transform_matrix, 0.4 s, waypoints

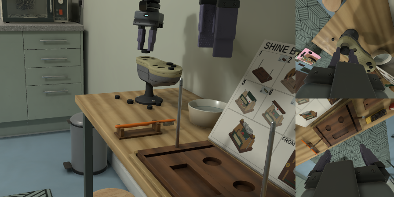R 299 -179 291, 0 0 -100, 0 -100 0, 94. L 242 497 187, -9 -15 -99, 85 -52 0, 29. Base. Camera 137 -757 367, 9 96 -28, 100 -8 4
right matrix: 1.000 0.000 0.000 0.299 0.000 -1.000 0.001 -0.179 0.000 -0.001 -1.000 0.291; gripper: 0.094
left matrix: 0.516 0.852 -0.090 0.242 0.839 -0.524 -0.147 0.497 -0.172 0.000 -0.985 0.187; gripper: 0.029
base: 0.000 0.000 0.000

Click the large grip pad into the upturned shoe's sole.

right matrix: 1.000 0.000 0.000 0.299 0.000 -1.000 0.000 -0.179 0.000 0.000 -1.000 0.291
left matrix: 0.516 0.852 -0.092 0.241 0.839 -0.524 -0.147 0.497 -0.173 -0.002 -0.985 0.183; gripper: 0.000
